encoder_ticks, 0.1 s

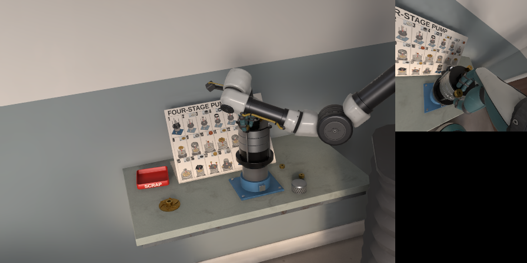R joints 39 -2 70 -41 -110 85, 528 -321 283, 1 -1 -100, -13 -99 0, 26, tips 15 25 124, 24 68 125, 6 66 125, -10 40 66, -22 39 59. Torso joints 446. Base. Camera 259 943 880, 30 -85 -43, -95 -29 -9
2490,2024,2848,1576,799,3014,26,15,25,124,24,68,125,6,66,125,-10,40,66,-22,39,59,446,0,0,2048

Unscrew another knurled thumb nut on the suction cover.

2494,2027,2844,1584,797,3014,18,15,30,124,24,64,125,6,62,126,-10,40,66,-22,39,59,446,0,0,2048
